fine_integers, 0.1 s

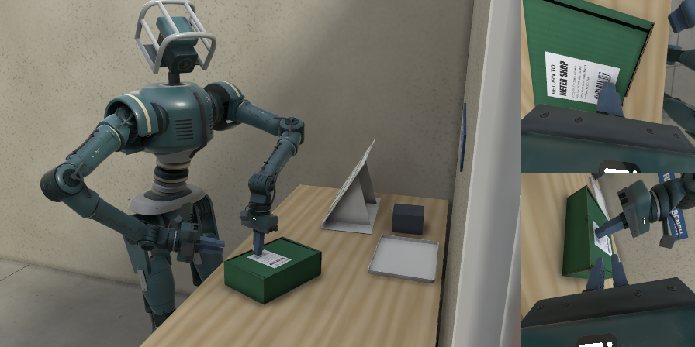R 365 -170 121, 74 65 -19, 24 0 97, 14. L 430 -70 90, 0 -9 -100, -99 13 -1, 0. Base. Camera 1322 -1225 768, -58 76 -28, 80 60 -1
36529,-17020,12073,10311,18723,16659,1400,42972,-6982,8953,20377,-23132,1016,0,0,0,0

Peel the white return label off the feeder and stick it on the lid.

36609,-17027,11970,10323,18739,16650,1400,42949,-7047,8198,20336,-23125,961,29,-1,-5,-2
